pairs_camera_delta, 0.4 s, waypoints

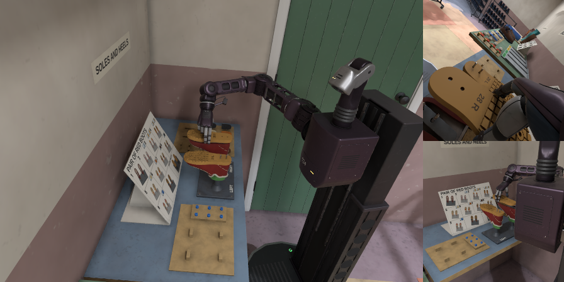R -16 -21 1276, -6 82 56, -5 56 -83, 69, tips 13 -2 105, 20 81 107, 5 79 106, -8 36 47, -18 35 43. Base. Camera 1676, 6 -83 -56

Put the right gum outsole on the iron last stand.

position x=+2 y=-18 z=+32 rotation rx=+0.1 ry=+0.2 rz=+0.1 grip=-15 thumb thumb_x=-1 thumb_y=+11 thumb_z=+1 index index_x=+0 index_y=-3 index_z=+1 middle middle_x=+0 middle_y=-9 middle_z=-1 ring ring_x=+0 ring_y=+0 ring_z=+0 little little_x=+0 little_y=+0 little_z=+0 | base forward=+0 left=+0 turn_left=+0.0
